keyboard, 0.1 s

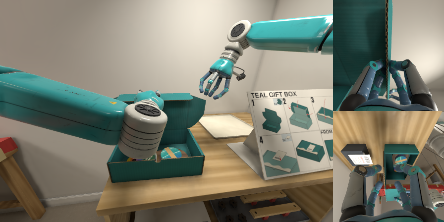R 169 89 439, -41 91 -4, -56 -29 -77, 45, tips 0 -29 123, 29 0 123, 0 29 123, -29 0 123. L -56 95 373, -8 1 100, -71 -70 -5, 2, tips 0 8 121, 7 0 123, 0 -7 123, -9 0 123. Base. Camera 342, 0 35 94, 100 0 0

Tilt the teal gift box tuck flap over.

R> x1 L> r7 s1 k6 l1 x2
